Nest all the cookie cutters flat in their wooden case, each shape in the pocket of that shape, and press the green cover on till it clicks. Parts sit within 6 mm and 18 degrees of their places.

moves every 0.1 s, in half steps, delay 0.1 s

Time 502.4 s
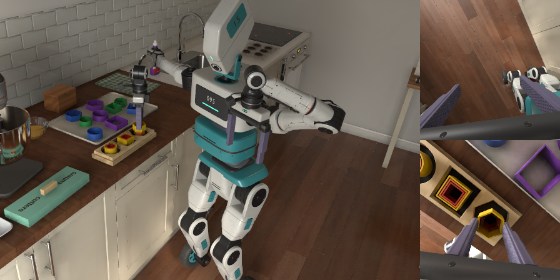C530 R434742684500600500496500600053e442682758 L542683542500600500433500574128e609649550

R500510500
R500512500
R500512500
R500510500
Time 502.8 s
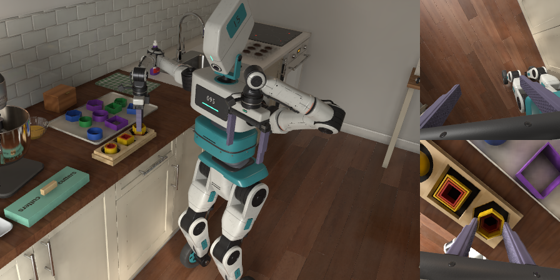C530 R434745684500600500496500600053e442682759 L542683542500600500433500574128e609649550

R500510500
R500512500
R500510500
hold
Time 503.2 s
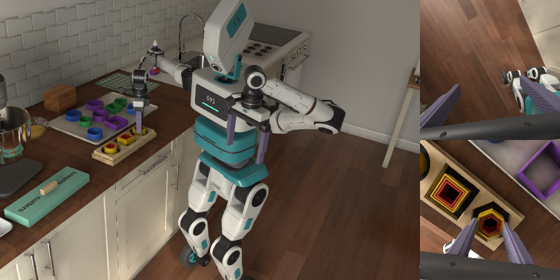C530 R434747684500600500496500600053e442682759 L542683542500600500433500574128e609649550

hold
R500500500500500500519
hold
hold
hold
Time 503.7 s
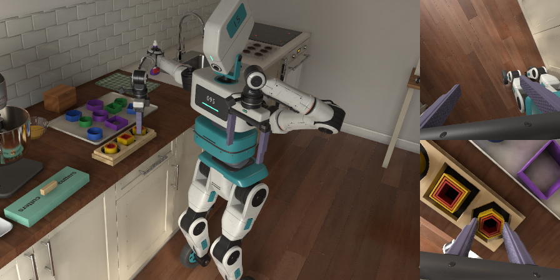C530 R434748684500600500496500600059e442682759 L542683542500600500433500574128e609649550

hold
hold
R500496500
R500484500
R492468503
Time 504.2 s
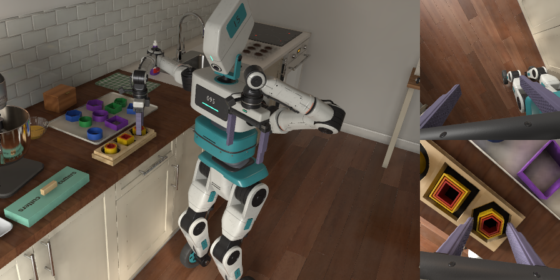C530 R434747684500600500496500600072e442682759 L542683542500600500433500574128e609649550

R475458508500502500500
R451460514502506500500
R427470522502508500500
R412482525500508500500
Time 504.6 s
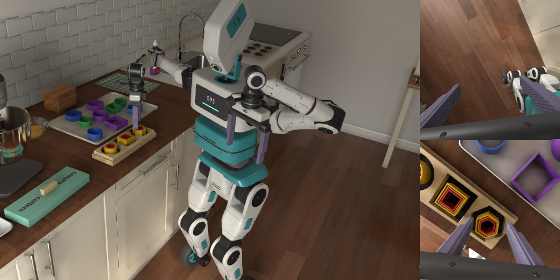C530 R428739686500600500498500600072e442681759 L542683542500600500433500574128e609649550

R406494527500508500500
R404500530500508500500
R404500528500510502500
R406500527500510502500
